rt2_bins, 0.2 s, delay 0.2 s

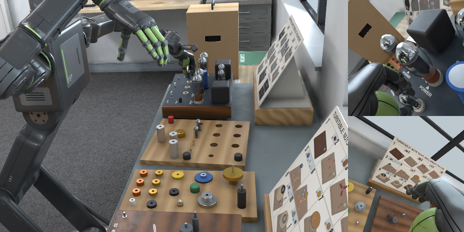R 422 -337 453, 0 0 -100, 97 -26 0, 96, tips 15 -12 123, 21 106 124, 4 106 125, -13 107 122, -28 104 102. L 415 513 105, 0 8 -100, -38 -92 -7, 9, tips 11 -37 123, 25 -62 125, 5 -61 125, -10 -44 56, -22 -42 51. Base. Camera 650 -1253 735, -16 89 -42, 99 14 -7

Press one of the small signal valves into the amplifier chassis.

0 128 128 128 128 128 128 0 128 128 128 128 128 128 128 128 128 128 128 128 128 128 128 127 128 125 129 127 128 254 128 128 128 128 128 128 128 128 128 128 128 128 128 128 128 128 128 128
